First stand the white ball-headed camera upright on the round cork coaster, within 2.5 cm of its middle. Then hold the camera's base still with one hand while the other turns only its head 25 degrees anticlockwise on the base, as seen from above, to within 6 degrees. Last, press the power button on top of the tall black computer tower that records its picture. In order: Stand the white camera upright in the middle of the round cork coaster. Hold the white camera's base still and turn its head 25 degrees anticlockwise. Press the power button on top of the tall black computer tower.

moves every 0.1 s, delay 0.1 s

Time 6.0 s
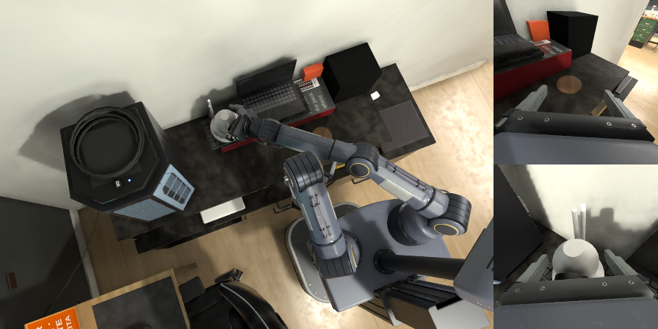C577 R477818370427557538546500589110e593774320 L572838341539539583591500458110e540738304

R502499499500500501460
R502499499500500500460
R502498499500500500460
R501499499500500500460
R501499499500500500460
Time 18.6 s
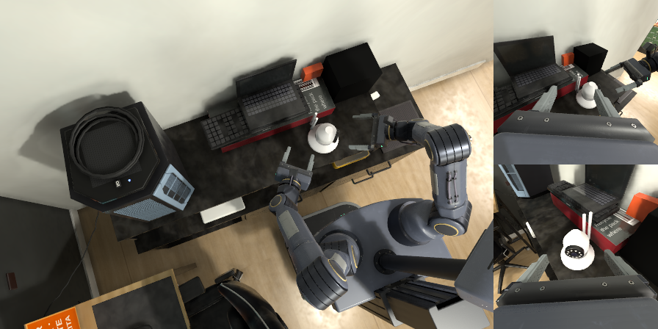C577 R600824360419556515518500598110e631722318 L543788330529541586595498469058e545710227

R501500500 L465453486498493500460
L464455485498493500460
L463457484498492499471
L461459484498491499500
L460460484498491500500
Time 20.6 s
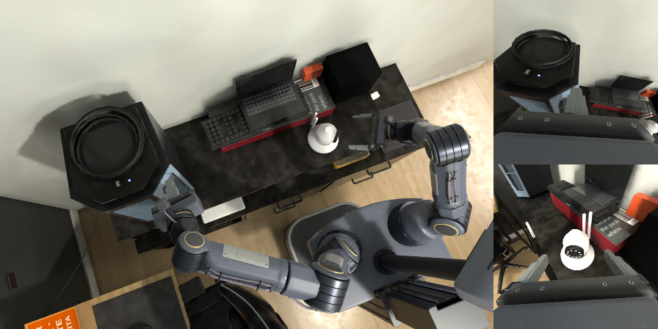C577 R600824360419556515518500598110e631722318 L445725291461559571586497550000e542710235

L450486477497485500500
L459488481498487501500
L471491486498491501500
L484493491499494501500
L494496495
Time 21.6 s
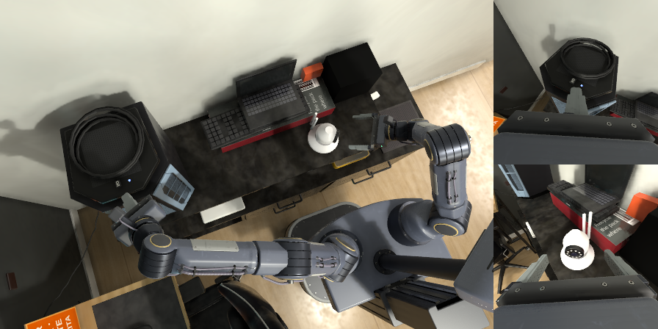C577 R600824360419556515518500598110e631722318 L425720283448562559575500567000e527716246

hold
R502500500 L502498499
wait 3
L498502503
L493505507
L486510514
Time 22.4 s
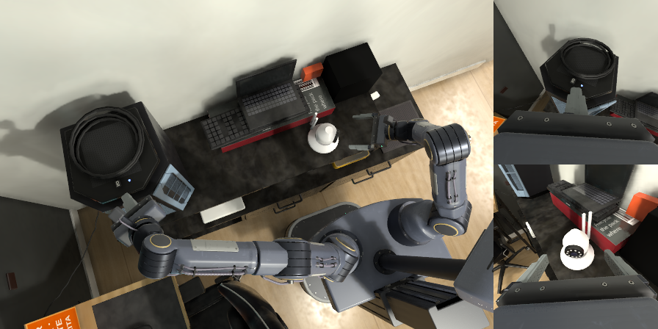C577 R600824360419556515518500598110e631722319 L424721284448562559575500567000e526717247

L480515518
L477519521
L478520520
L485520515
L493518507
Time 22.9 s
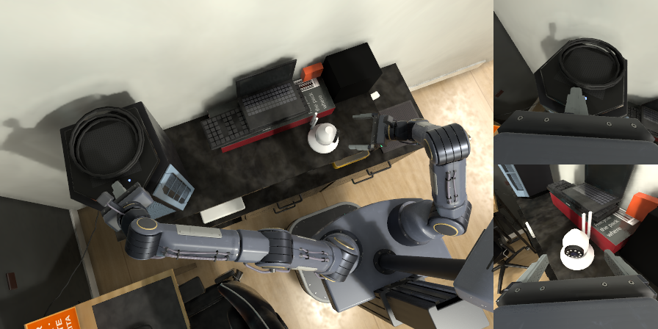C577 R600824360419556515518500598110e631722319 L413730293448562559575500567000e515726253

L500513502
L502510499
hold
hold
hold
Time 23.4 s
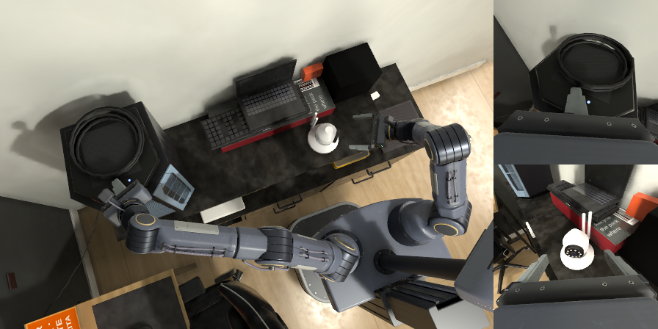C577 R600824360419556515518500598110e631722319 L412735294447561559575500567000e517724253

L501497499
L502489499
L505478495
L510469489500500500540
L519465479500500500540
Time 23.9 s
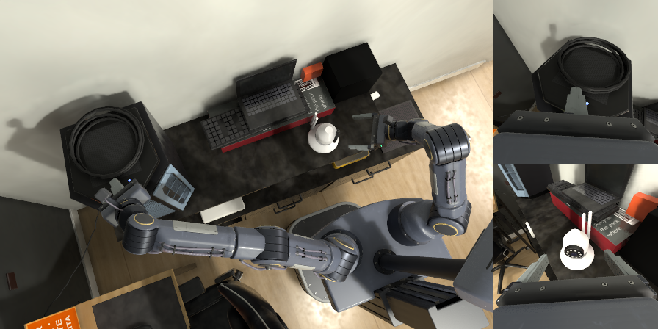C577 R600824360419556515518500598110e631722319 L413728293448562559575500567000e514727252

L525466473500500500540
L527469472500500500540
L524475475500500500540
L518482481500500500540
L512488488500500500540
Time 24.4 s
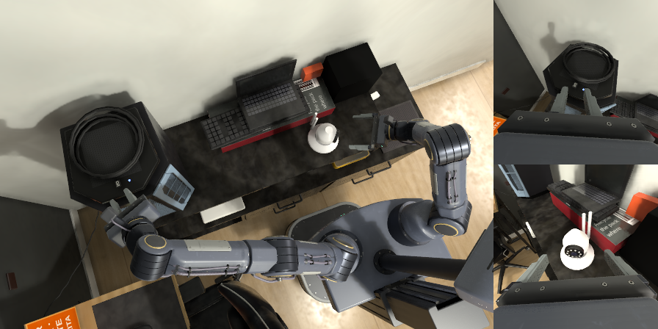C577 R600824360419556515518500598110e631722319 L424714281447562559574500567045e521721246

L507493494500500500540
L504497498500500500540
L502498499500500500536
hold
hold
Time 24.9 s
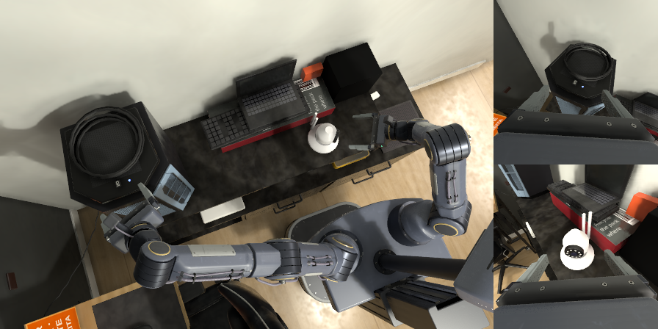C577 R600824360419556515518500598110e631722319 L426712279448562559574500567109e521720245

hold
hold
hold
hold
hold
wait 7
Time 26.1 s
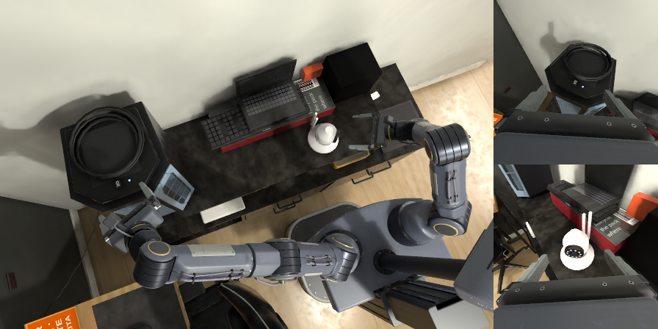C577 R600824360419556515518500598110e631722319 L426712279448562559574500567109e521720245

done
